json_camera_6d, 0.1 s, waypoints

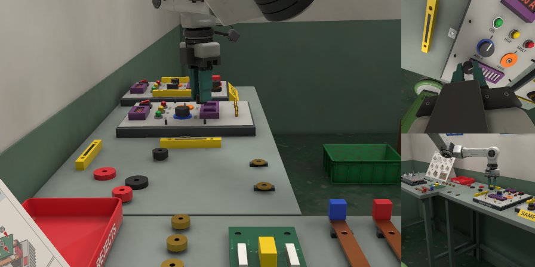R 2 -90 1027, 4 95 29, -57 -22 79, 24. Base. Camera 310, -3 -95 -30
{"arm": {"position": [0.002, -0.090, 1.027], "rotation": [-0.817, 0.200, -0.540, -0.575, -0.219, 0.788], "gripper": 0.024}, "base": [0.000, 0.000, 0.000]}

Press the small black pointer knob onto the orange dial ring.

{"arm": {"position": [-0.027, -0.108, 1.087], "rotation": [-0.613, 0.253, -0.748, -0.789, -0.164, 0.592], "gripper": 0.000}, "base": [0.000, 0.000, 0.000]}
